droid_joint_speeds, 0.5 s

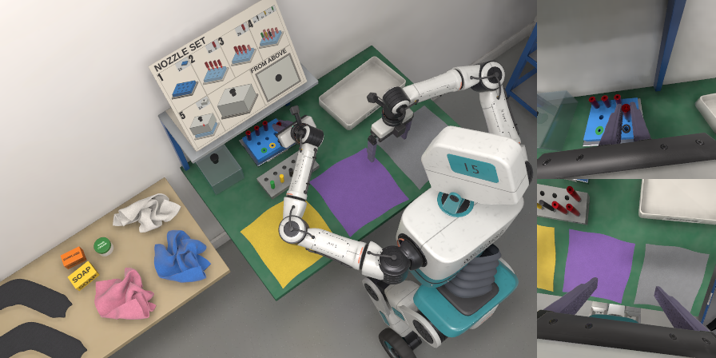R joints 128 16 -93 92 -53 97 -103, 371 -24 175, 0 0 -100, 0 -100 0, 128. L joints 85 34 -70 88 47 -76 52, 702 183 106, 76 0 -65, 0 -100 0, 18. Torso joints 197. Base. Camera -244 720 1763, 42 -20 -88, -58 -81 -9

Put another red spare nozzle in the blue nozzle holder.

[0.01, 0.00, 0.00, -0.01, 0.01, 0.01, 0.00, 0.00, 0.06, -0.27, -0.08, -0.55, 0.03, 0.24, -0.18, 0.91, -0.005, 0.000, 0.000, 0.000]
